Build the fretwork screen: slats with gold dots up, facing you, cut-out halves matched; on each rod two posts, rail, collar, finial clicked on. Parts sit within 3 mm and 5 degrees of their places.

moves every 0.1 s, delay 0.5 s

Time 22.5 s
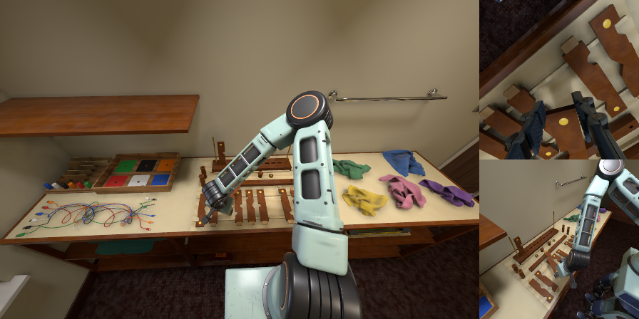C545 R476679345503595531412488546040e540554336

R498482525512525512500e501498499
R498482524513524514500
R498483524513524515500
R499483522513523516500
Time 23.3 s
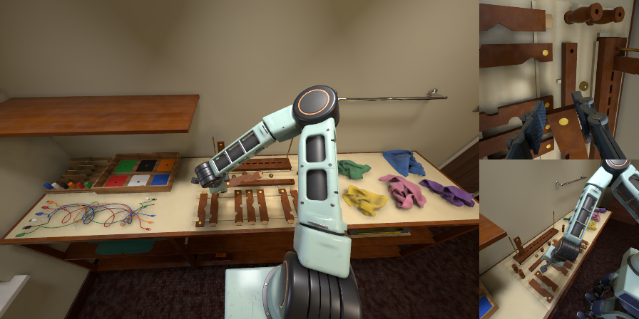C545 R474663367506586551476451584040e541551335

R501484524514518520500
R502485525514517521500
R503485526514516522500e510518506
R504486528514515523500
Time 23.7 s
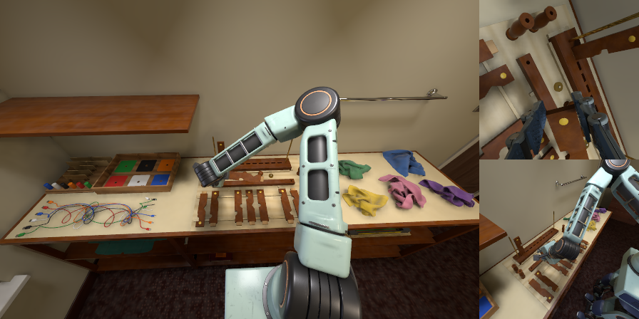C545 R473655378506574567523434572040e543553336

R505486529514513524500
R506486530514511525500
R507487531514510526500
R507488532514509526500
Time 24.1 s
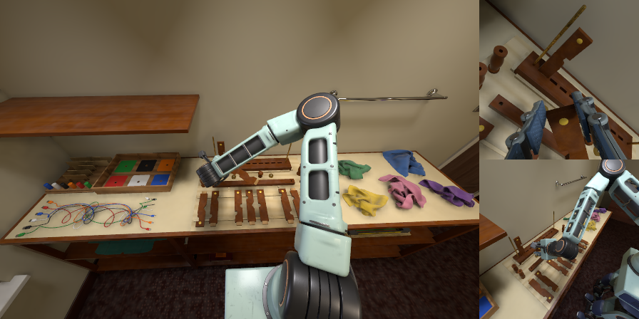C545 R474648389504561579561436546040e546559338

R506489533513507526500
R505493535511505524500
R504499538509503521500
R502504535506502514500
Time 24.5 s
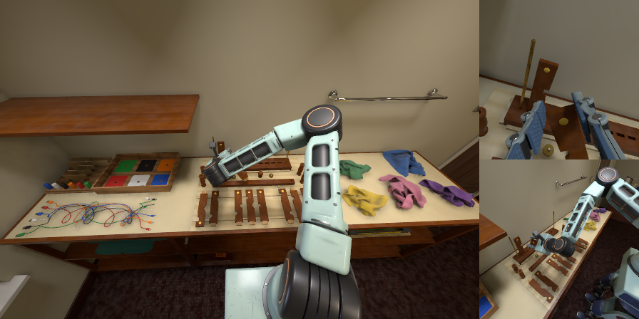C545 R477641402501544590588457520040e554568339

R499507528503500506500
R497506517
R498503507
hold
